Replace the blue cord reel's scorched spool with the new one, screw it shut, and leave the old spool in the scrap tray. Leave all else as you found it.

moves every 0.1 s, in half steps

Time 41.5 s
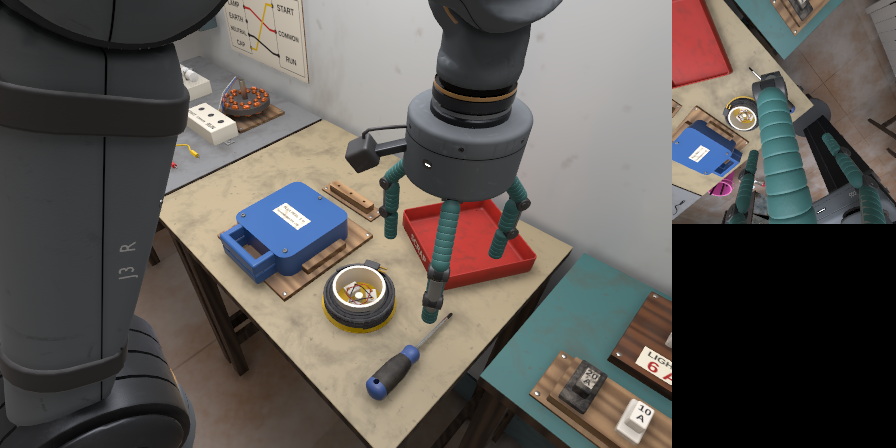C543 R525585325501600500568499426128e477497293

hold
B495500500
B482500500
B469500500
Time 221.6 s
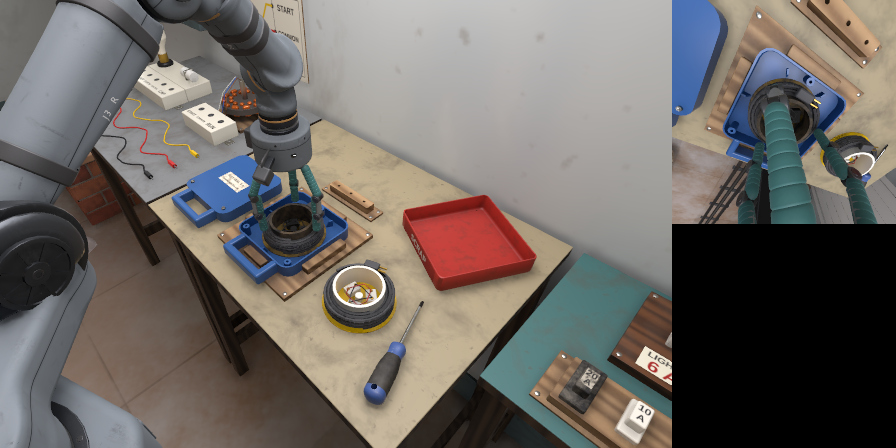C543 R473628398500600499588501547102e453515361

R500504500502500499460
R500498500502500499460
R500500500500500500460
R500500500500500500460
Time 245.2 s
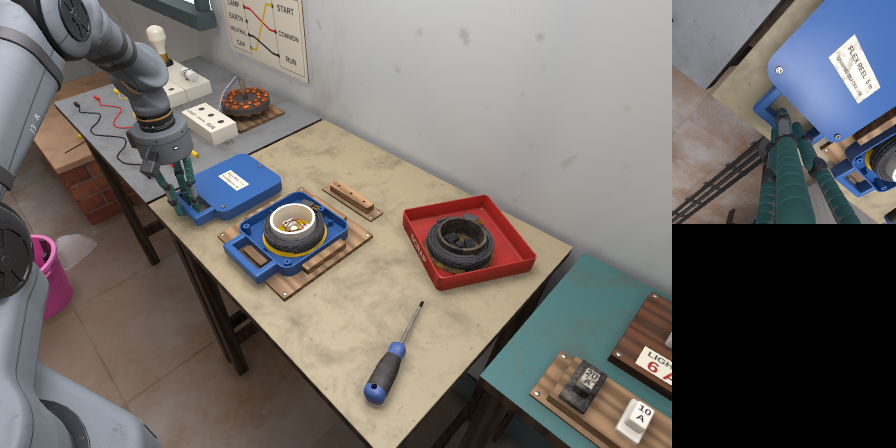C543 R413634419500600500573500568025e413528371

R503434498
R507424490
R526432471
R547452449
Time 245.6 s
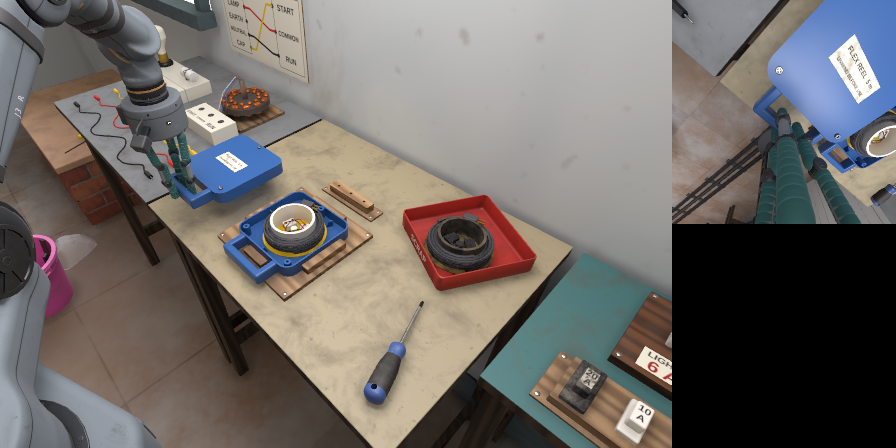C543 R417620415500600501573500568025e415517366

R563474434
R567490426
R569496425
R571496424
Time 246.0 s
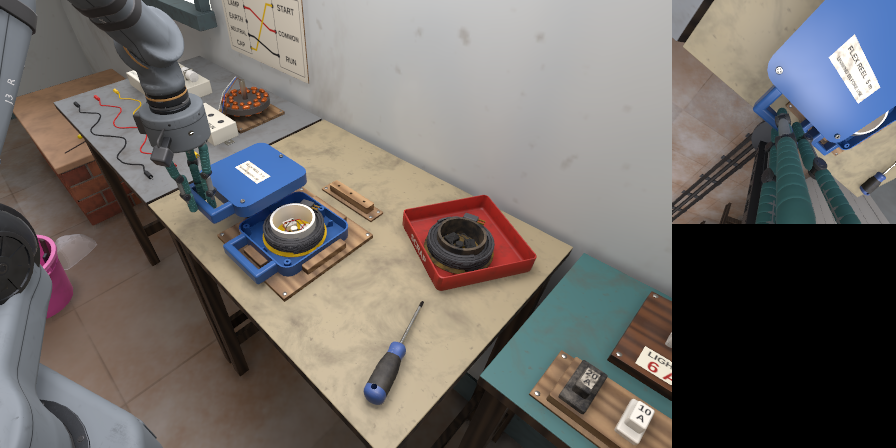C543 R432618399500600501573500568025e423506357

R571496424
R568496423
R566498427e532478462
R559504435
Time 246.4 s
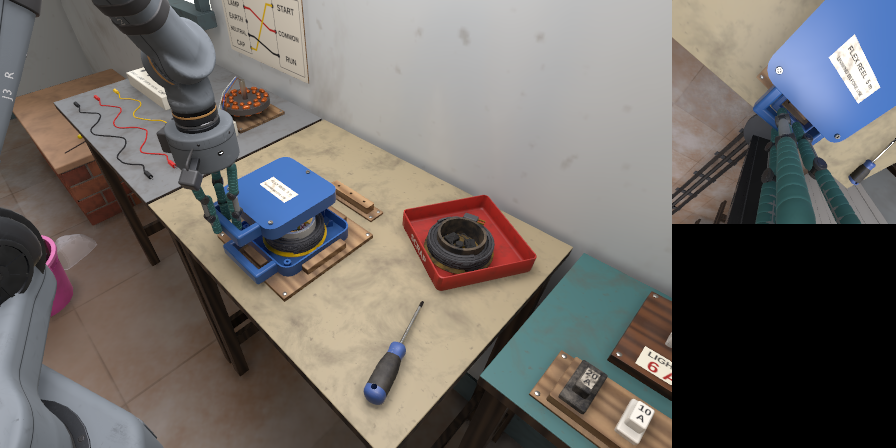C543 R446617383499600501573500568025e432499348

R538522457
R522538479
R507544492
R500536497
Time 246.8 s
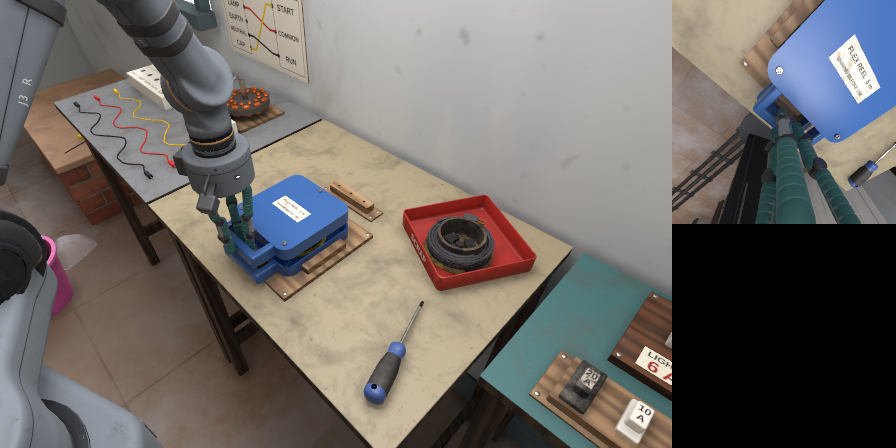C543 R451625378500600499573501568025e437502349

R499520498
R500506500502500499500
hold
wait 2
R500500500502500499500
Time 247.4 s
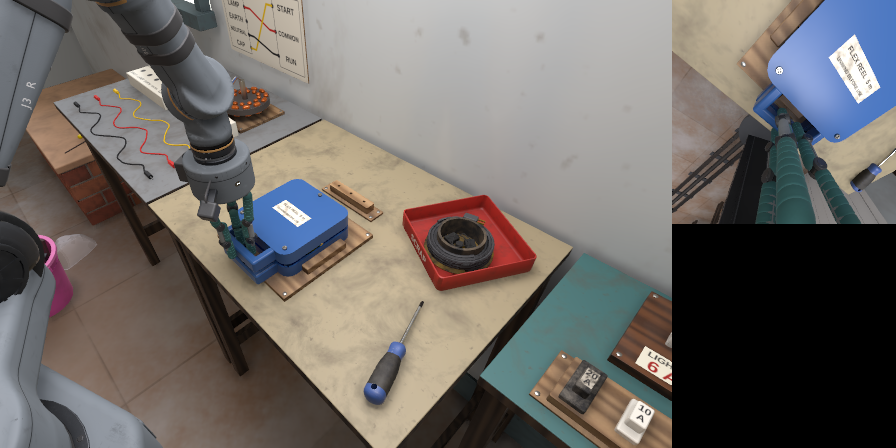C543 R451627378500600500573500568025e437504351

R500502500
R500504500
R501506502
R500506500
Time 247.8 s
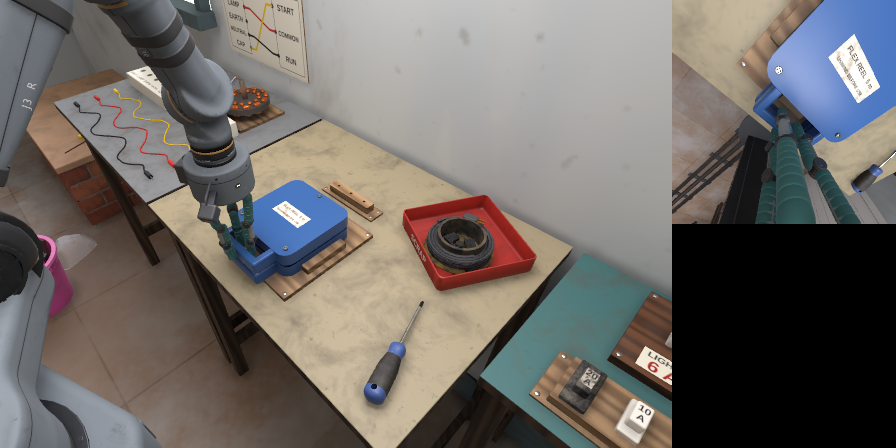C543 R450628378500600500573500568025e437504351

R500504500
R502504499
hold
R500502500
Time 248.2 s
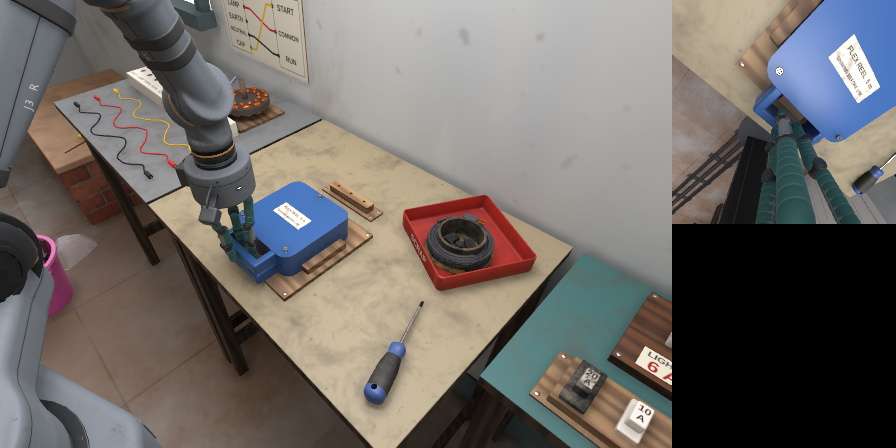C543 R451629378501600500573499568025e437505352

hold
hold
hold
R500500500500500500521
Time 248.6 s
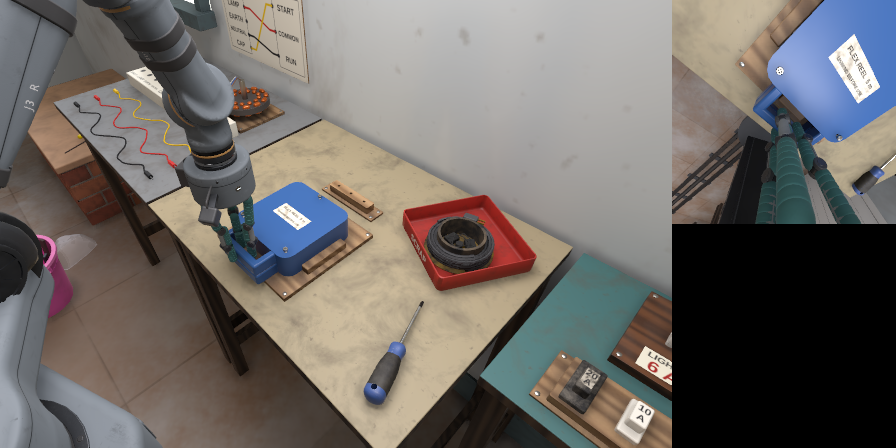C543 R451629378501600500573499568025e437505352

hold
hold
hold
hold
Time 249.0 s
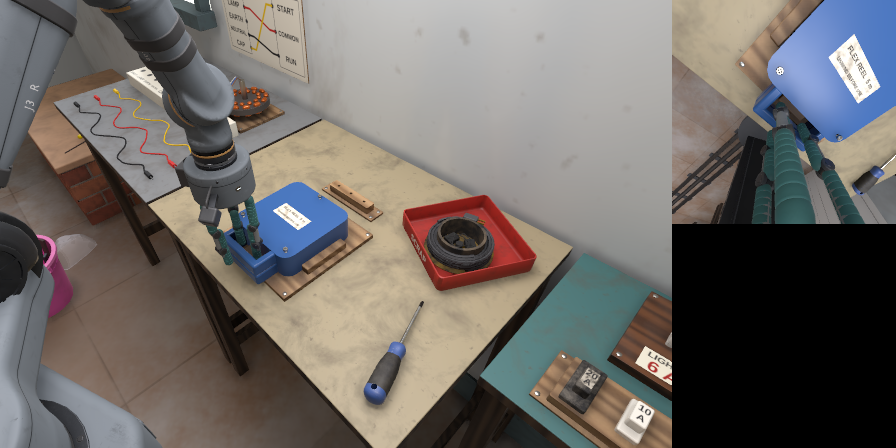C543 R450629378501600500573500568046e437505352

hold
hold
hold
R500476500
R503452498500504500500
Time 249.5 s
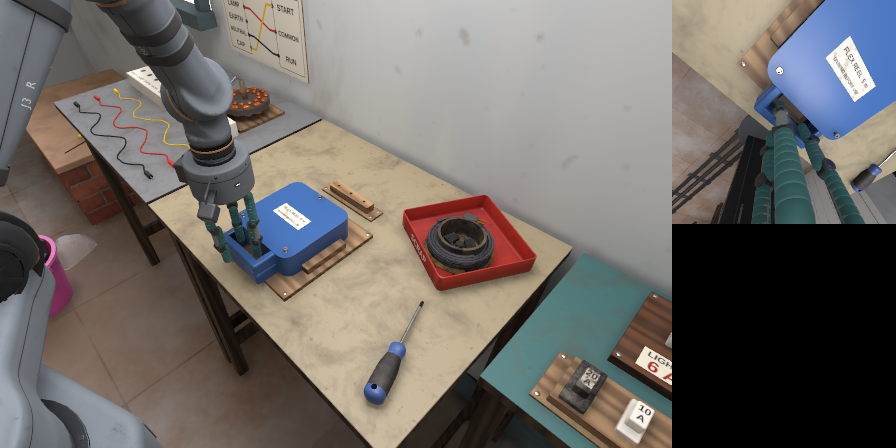C543 R451626378501600500573499568046e437504351

R522436479503516498500
R544434455508532497504
R570448429510548497500
R588466414513562498505
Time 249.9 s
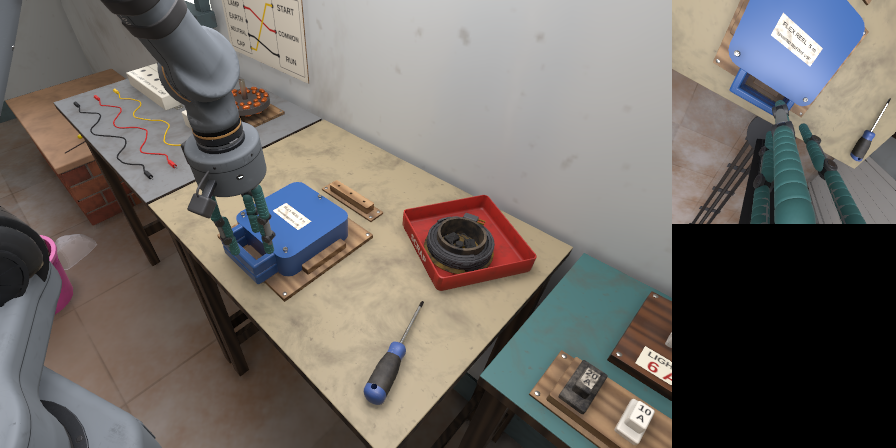C543 R462614367504600507589494545051e438493337

R593476407516568498500
R595478406516568498500e529480427
R595478403517568500503e521492430
R595476403518568501505e519500434
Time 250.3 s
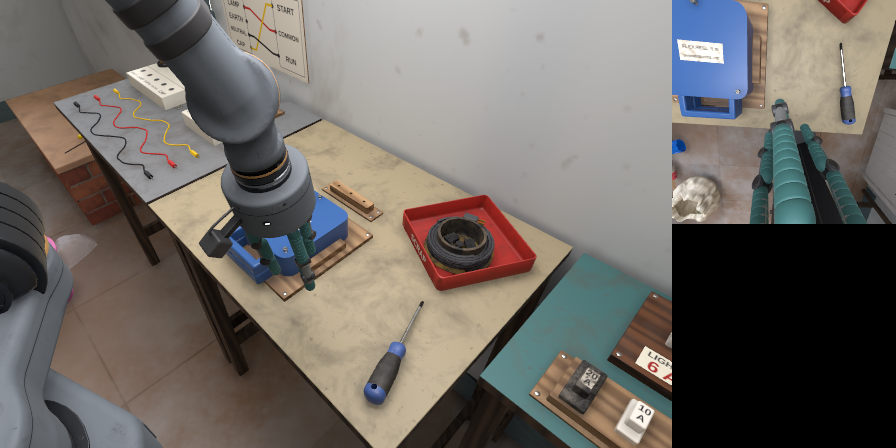C543 R483608346510598518599491494057e444489321

R594478404522568504500e527498438
R594484404526572506500e537502438
R582498408536578508500e542514432
R566508417546578509503
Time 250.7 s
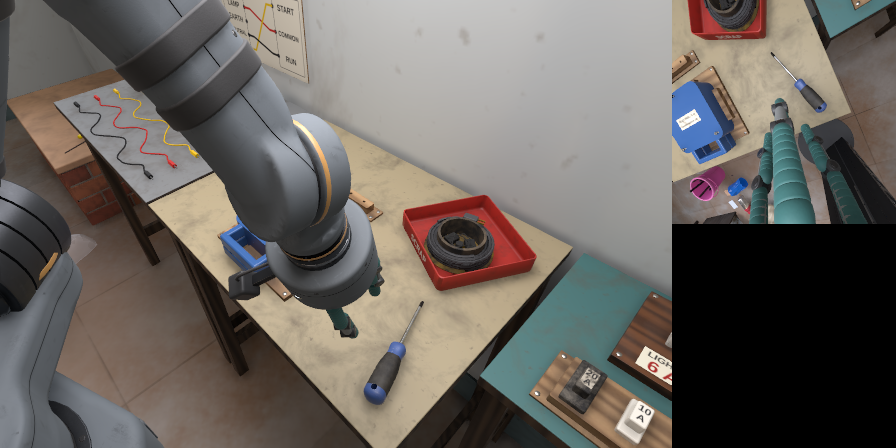C543 R501606327518592534581506442058e452490306

R544516431552572507500
R529526444555566507500
R515532457556558509500e557556394
R507534465555550512500e559568388
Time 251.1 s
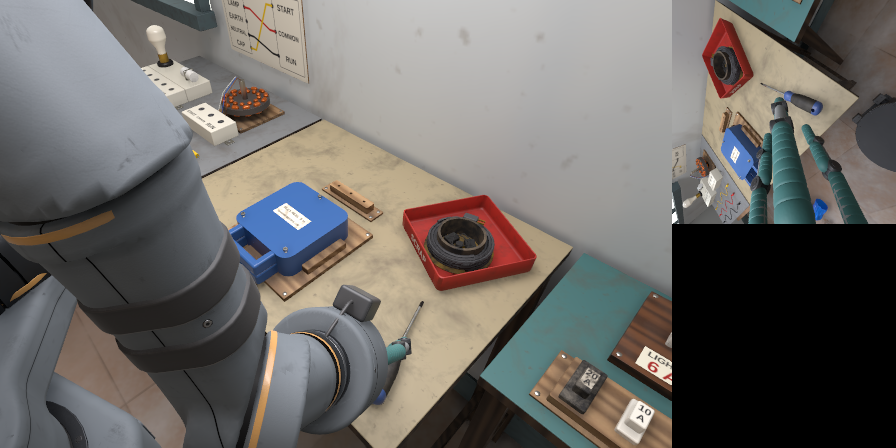C543 R506612315533574558545541421060e464500285

R502536472558544515500e557584374
R492538476559538516500e546608363
R489538478560532518500e528624356
R486538478561528520500e511638356
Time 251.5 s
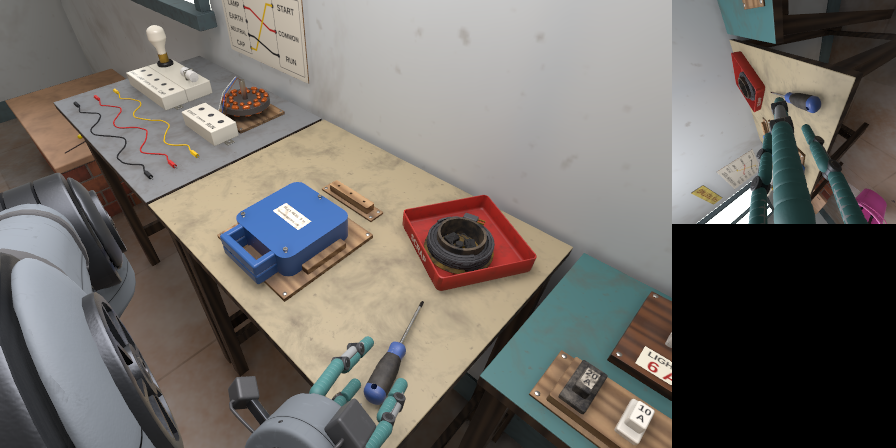C543 R505620310544549576517578440060e474523256

R487538479563524521500e493650364
R487538479564520523500e478656375
R489536481558514522500
R490528483549510519500
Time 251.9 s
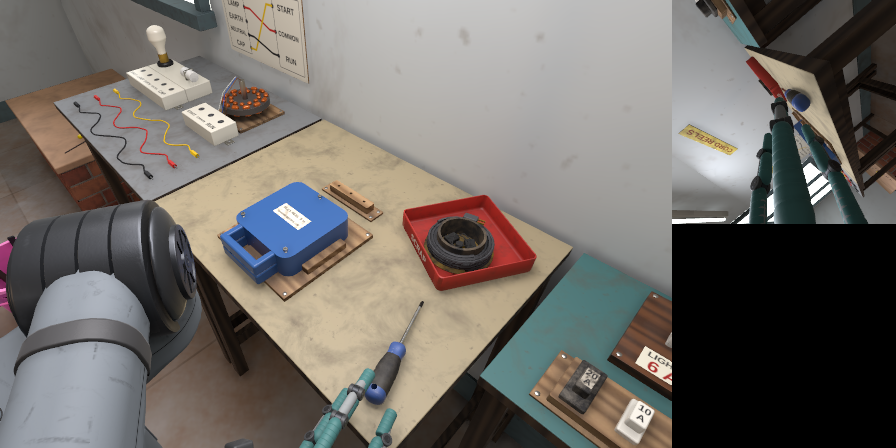C543 R502628305550518585497598480060e470555230

R492516493528504512500e481572454
R497506500
hold
hold
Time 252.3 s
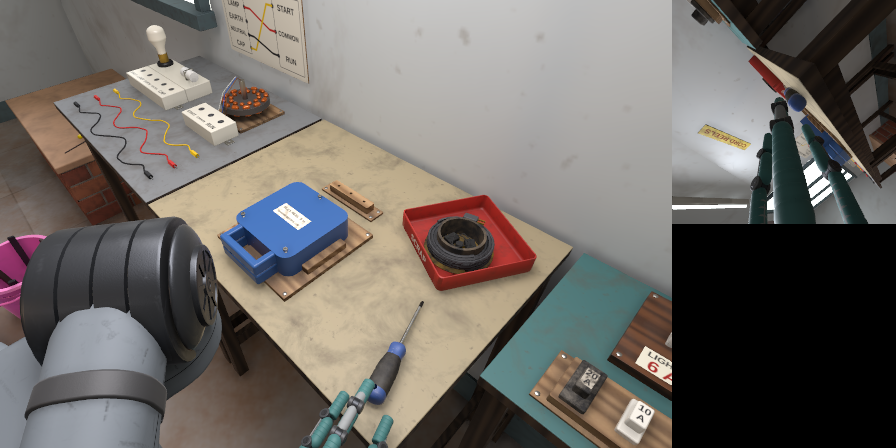C543 R502630304550513586493599488060e467564224

hold
hold
hold
hold
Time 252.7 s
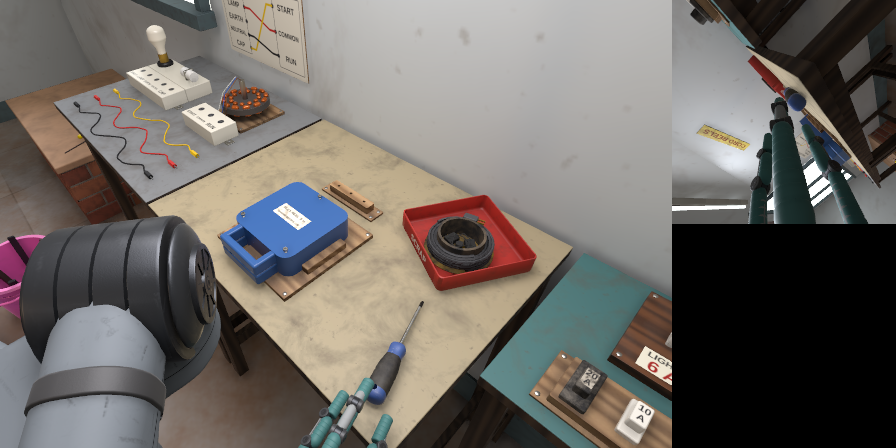C543 R502630304550514586493599488060e467564224

R509512519504500499500e513528498
R522522536509500496491e532558499
R530524548e545560511
R530520552502500499486e556538529
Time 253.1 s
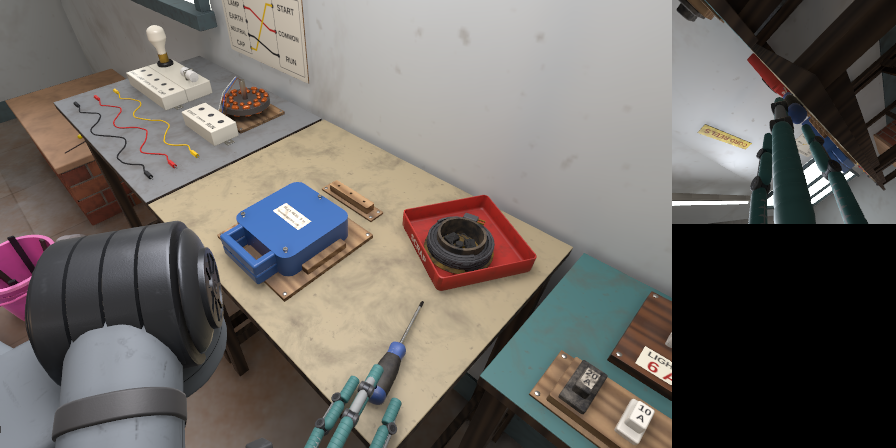C543 R506634312550508586496600493060e474573225

R525516548
R520514537
R513508521
hold
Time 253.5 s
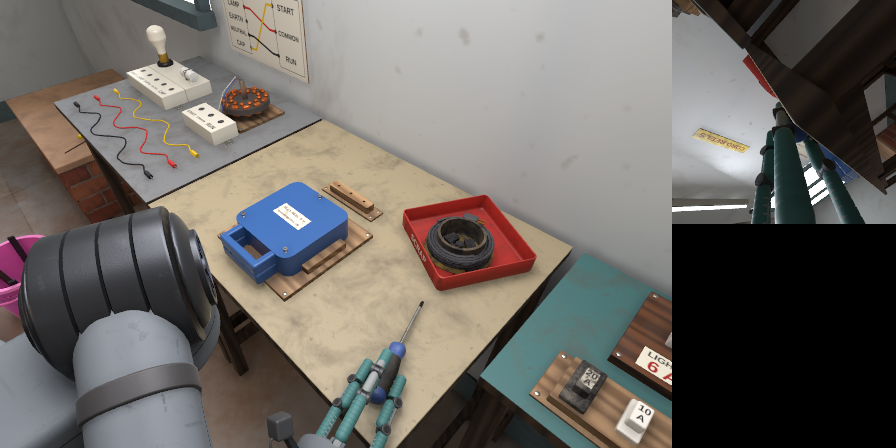C543 R510636319550509586496600493046e483577232

R500500500500502500500
hold
hold
R502504499
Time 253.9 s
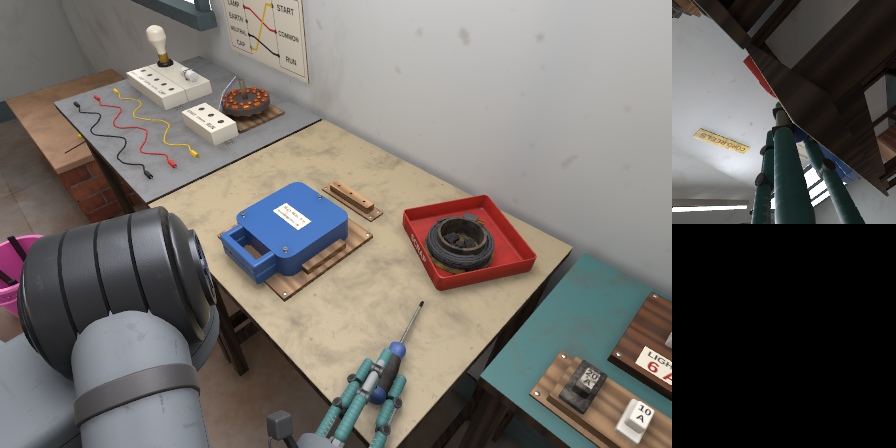C543 R510636319550508586496600493046e483578232

R500506497
R499508498
R500508500
R501508502
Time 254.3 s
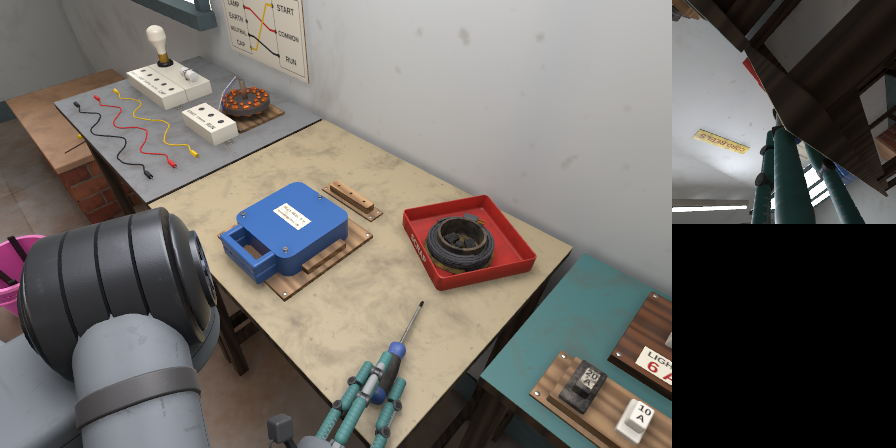C543 R510638319550508586496600493046e482579232

R500508500
R500500500
hold
hold
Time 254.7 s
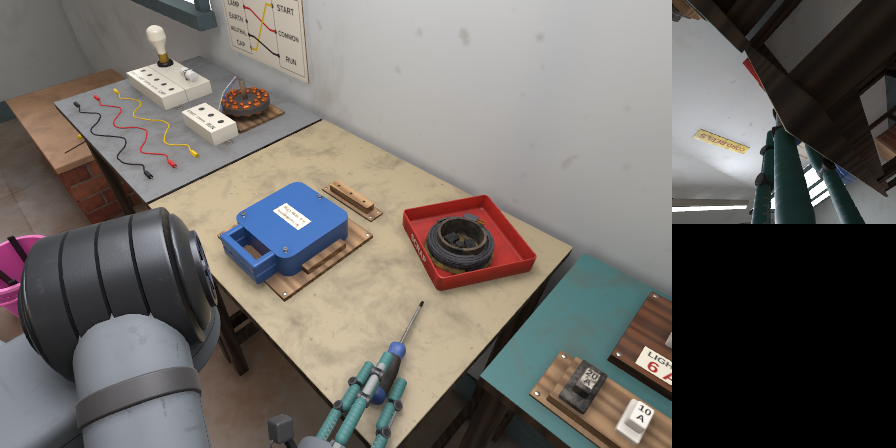C543 R510638319550508586496600493046e482579232

R498500501
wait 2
R499502498500500500493
R498502497501500502460
R496502495501500502460
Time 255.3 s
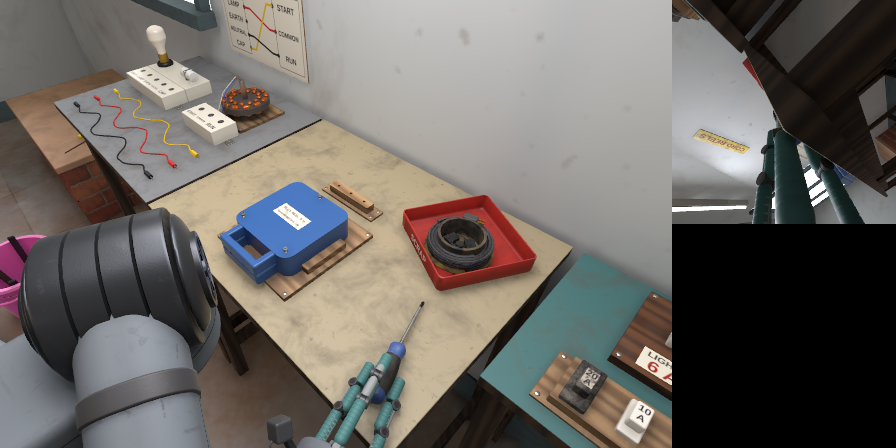C543 R510638319550508586496600493039e482579232

R496502495500500500461
hold
R499500496
R498500494
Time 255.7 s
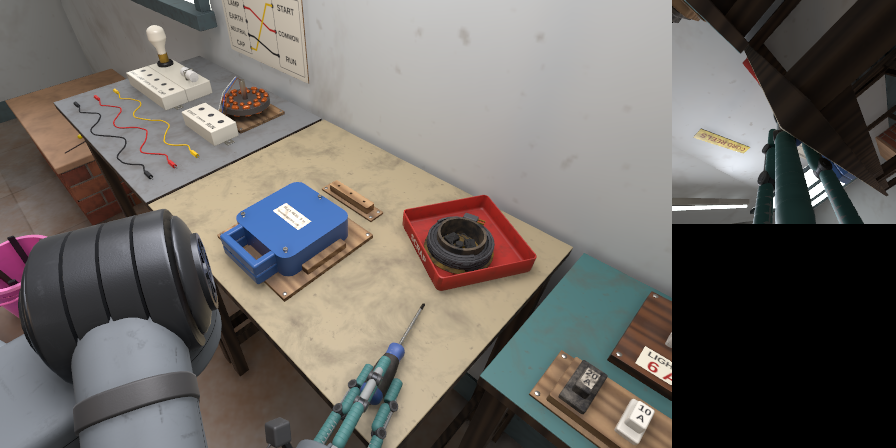C543 R509638318550508586496600493038e481580231

R498498494
R498498497
hold
hold
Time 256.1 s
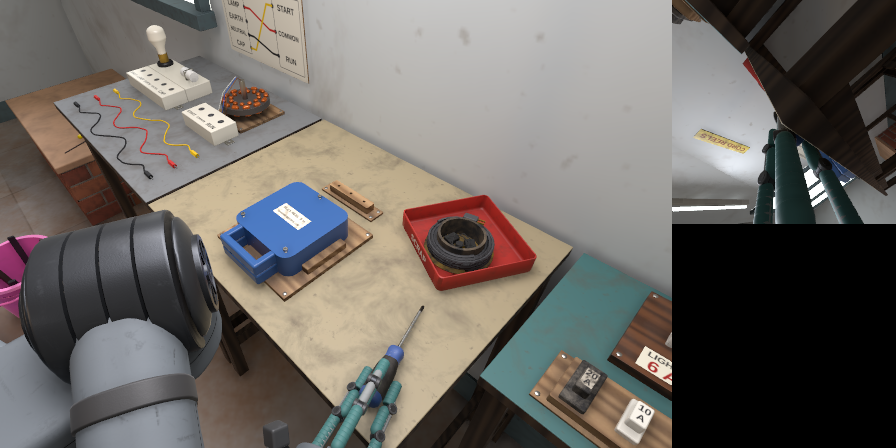C543 R509638317550508586495600493037e480579230

hold
hold
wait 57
R501478502497500500500
R504454505493500498500
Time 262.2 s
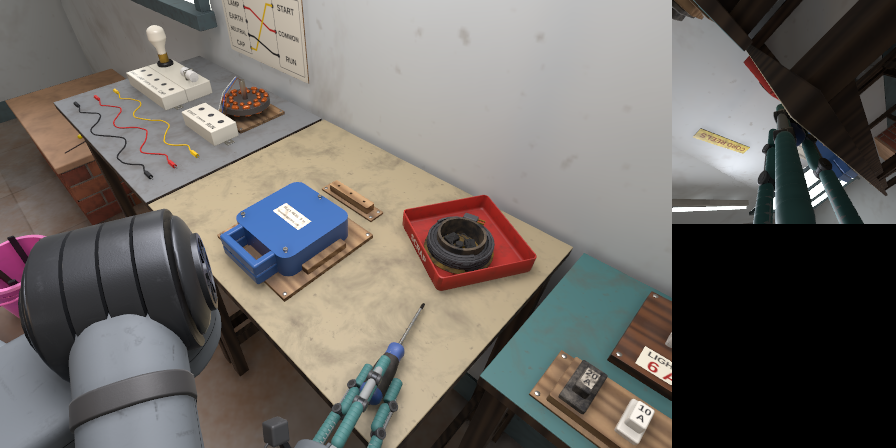C543 R509635317550510586496599491037e480577230

R513432508477498489500
R521422512462494478500
R530428518446486470500
R538440522436480463500e541322631
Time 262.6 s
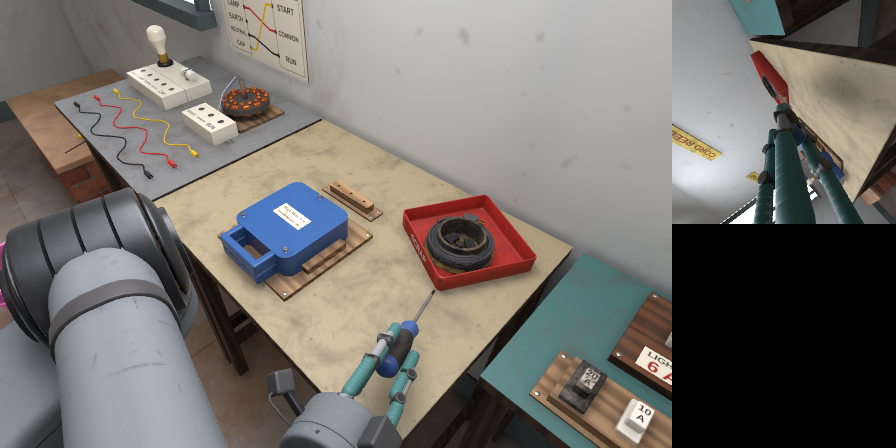C543 R515619321547531582514590458037e490547240

R539446523432474461500e499320672
R539446523432472461500e456338678
R539440523432466461500e439354664
R538440525432458465500e433376643
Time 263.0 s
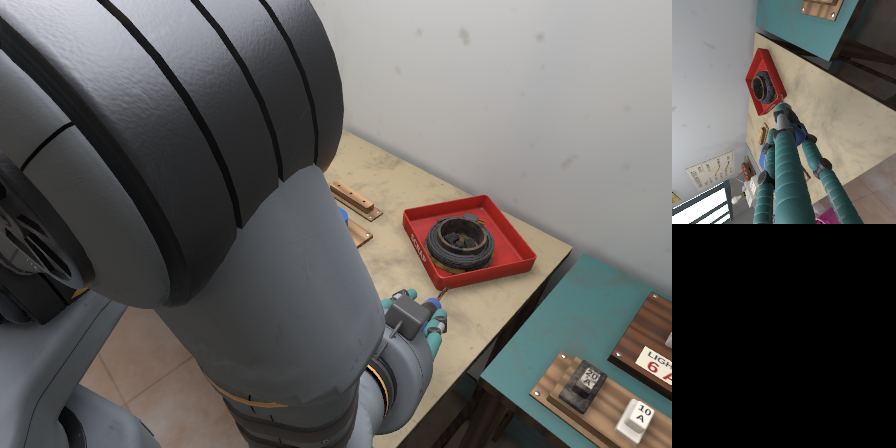C543 R522607326541559570549550429037e484510276

R528444529432450468500
R515446534435444468500
R495448541438438469500
R479452545440432472500
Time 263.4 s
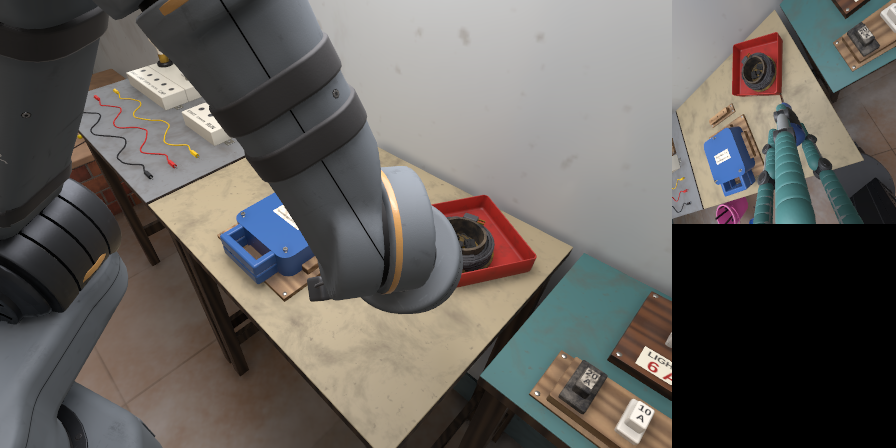C543 R524596334530581550584502446037e468491300

R458456551444426474500
R436462559449422478500
R417468566456418480500
R405470567458416483500
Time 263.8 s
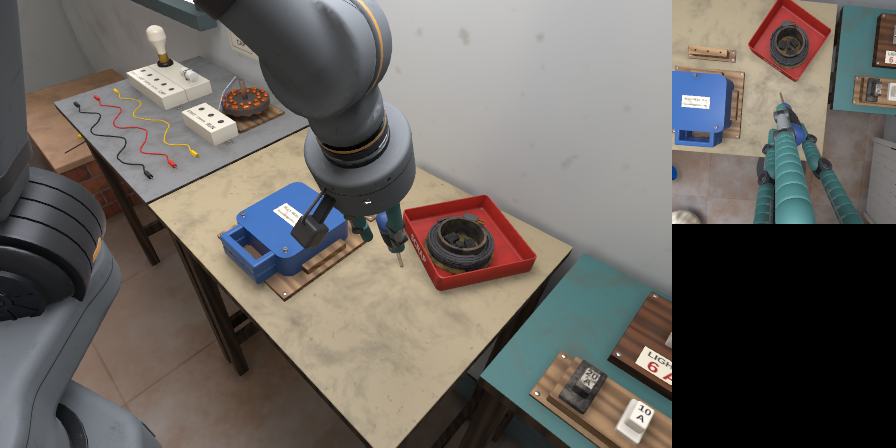C543 R509588347521592532597475507037e451485311

R399472569459412488500
R399472569460410492500
R401474567463412497500
R401474565468412501500
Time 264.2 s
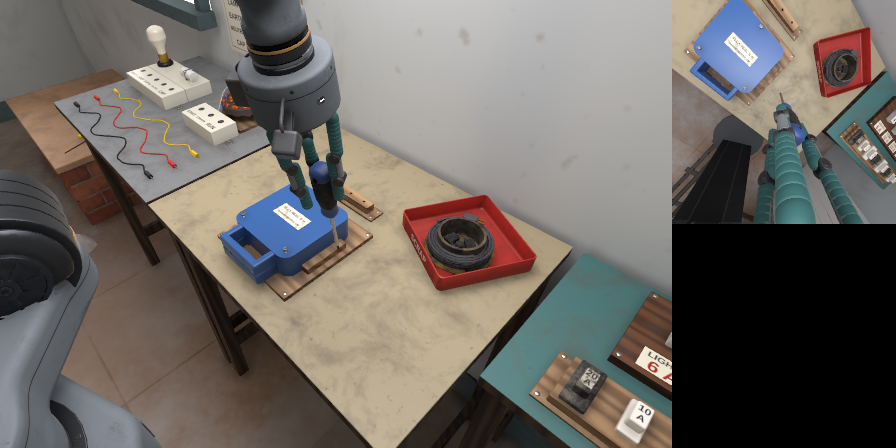C543 R487581362512598514568482571037e439484317

R408476560471416504500
R418478554476426508500
R439484542483444507500
R460490527490462507500
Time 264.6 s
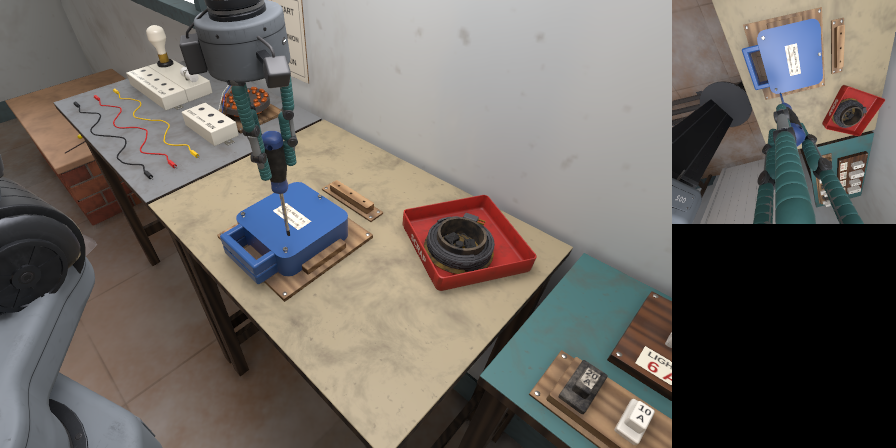C543 R472577373505600501526498597037e437485325

R481496511496482505500
hold
R500500500501500502500
hold
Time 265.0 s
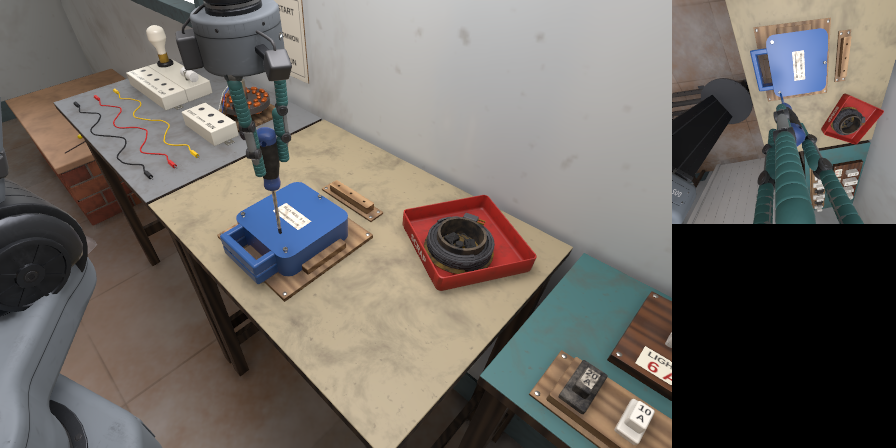C543 R470577373503600500521499598037e437486327

hold
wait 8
R503500498
R505502494
R507504492
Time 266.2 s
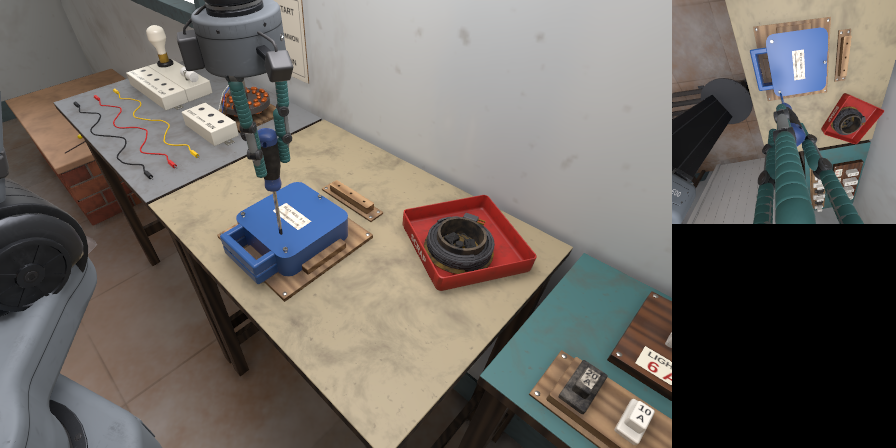C543 R471577373503600500521499598037e438486326

R507506492
R504508495
R500510497
R500510500
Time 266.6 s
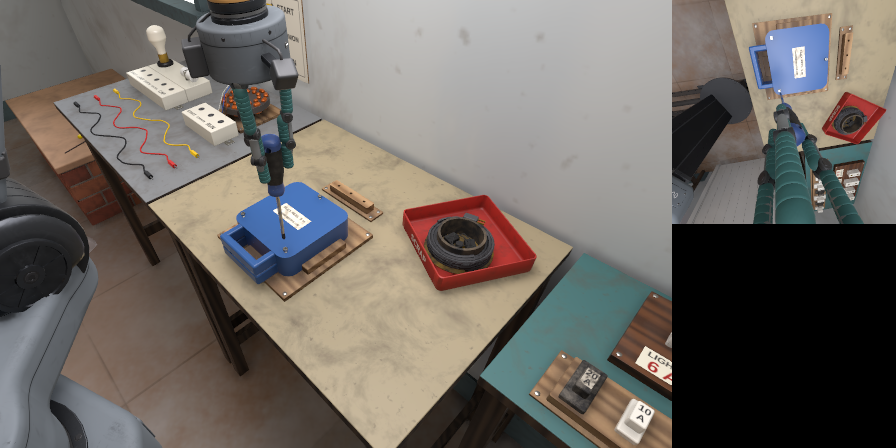C543 R472579372503600500521499598037e438486326

R500510500
R500510500
R500510500
R500510500
